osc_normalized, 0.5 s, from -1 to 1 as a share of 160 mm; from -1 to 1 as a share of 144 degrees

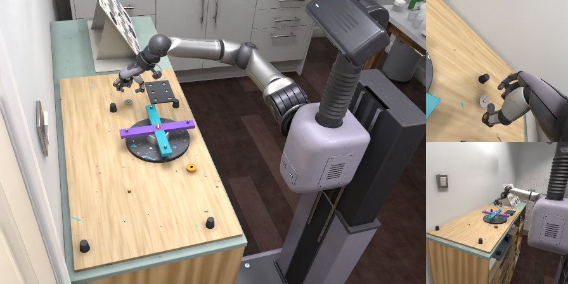R 479 -478 69, 0 0 -100, 97 -26 0, 22, tips 13 16 90, 13 64 91, 5 36 62, -8 34 55. Base. Camera 620 656 898, -28 -69 -67, -95 30 9

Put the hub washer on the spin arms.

[0.016, -0.042, -0.127, 0.001, 0.002, 0.001, 0.45, 0.000, 0.000, 0.000, 0.000, 0.000, 0.000, 0.000, 0.000, 0.000, 0.000, 0.000, 0.000, 0.000, 0.000, 0.000]
